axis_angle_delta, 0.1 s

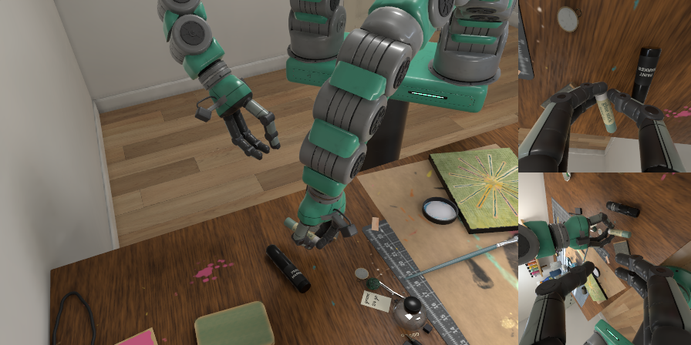R 672 -93 213, 15 67 -72, -16 -70 -69, 29, tips 0 -23 145, 12 23 146, -12 23 146. L 728 28 50, -4 -13 -99, 83 -56 3, 5, tips 0 11 145, 12 -4 143, -12 -17 148. Camera 1246 208 710, -66 -37 -66, -43 90 -7

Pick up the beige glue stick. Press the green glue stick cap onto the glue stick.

right position: 0.0 0.0 0.0; thumb: 0.0 0.0 0.0; index: 0.0 0.0 0.0; middle: 0.0 0.0 0.0
left position: 0.2 -0.1 -1.7; rotation: 0.95 -0.27 -0.14 4.8; gripper: 0.0; thumb: 0.0 -0.8 -0.3; index: 0.0 0.0 0.0; middle: 0.0 1.2 -0.4
